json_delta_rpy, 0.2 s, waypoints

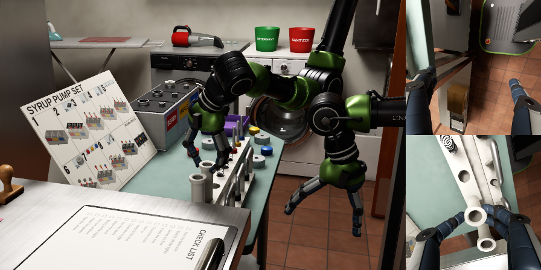R 403 155 920, 0 0 -100, -95 31 0, 28, tips 0 -21 143, 12 24 146, -12 24 146. L 130 219 846, 25 0 -97, -97 3 -25, 126, tips 0 75 145, 12 -74 147, -12 -74 147. Base. Camera 181 1076 1340, 23 -91 -34, -97 -24 -1

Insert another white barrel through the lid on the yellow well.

{"right": {"position": {"x": 0.8, "y": 0.0, "z": 10.6}, "rotation": {"roll": 0.0, "pitch": -0.2, "yaw": 0.0}, "grip": 0.10, "thumb": {"thumb_x": 0.0, "thumb_y": 28.8, "thumb_z": -14.9}, "index": {"index_x": 0.0, "index_y": -26.0, "index_z": -10.0}, "middle": {"middle_x": 0.0, "middle_y": -27.0, "middle_z": -11.0}}, "left": {"position": {"x": 0.0, "y": 0.1, "z": 0.0}, "rotation": {"roll": 0.1, "pitch": 0.0, "yaw": 0.0}, "index": {"index_x": 0.0, "index_y": -0.1, "index_z": 0.0}, "middle": {"middle_x": 0.0, "middle_y": -0.1, "middle_z": 0.0}}, "base": {"forward": 0.0, "left": 0.1, "turn_left": 0.0}}
